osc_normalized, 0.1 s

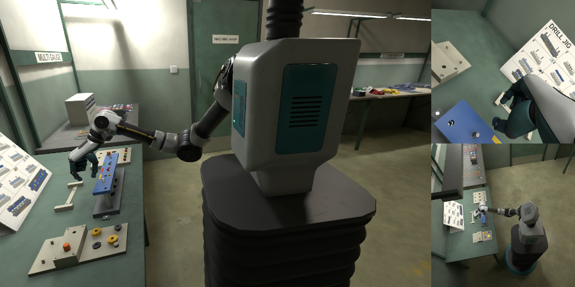R 543 -349 142, 1 -1 -100, 92 38 1, 15, tips 15 26 124, 15 68 125, 6 44 74, -10 40 66, -21 39 60. Base. Camera 198 423 555, -16 -91 -38, -98 18 0

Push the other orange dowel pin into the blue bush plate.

[-0.004, 0.145, -0.010, -0.010, -0.003, 0.102, 0.67, 0.000, 0.000, 0.000, 0.000, 0.000, 0.000, 0.000, 0.000, 0.000, 0.000, 0.000, 0.000, 0.000, 0.000, 0.000, 0.000, 0.000, 0.000]
